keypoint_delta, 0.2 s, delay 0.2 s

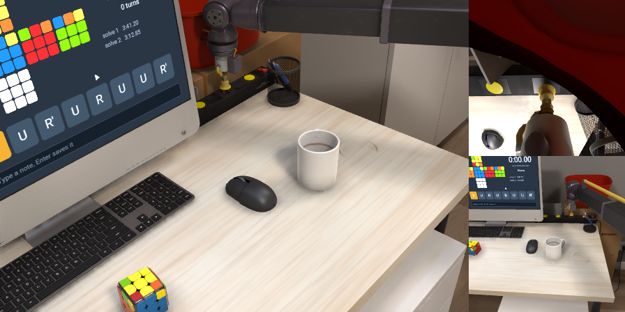R -52 650 1175, 0 100 0, 52 0 85, 0. Camera 698, -3 59 81, 100 5 0

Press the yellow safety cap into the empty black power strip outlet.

R502504500500501501500501501
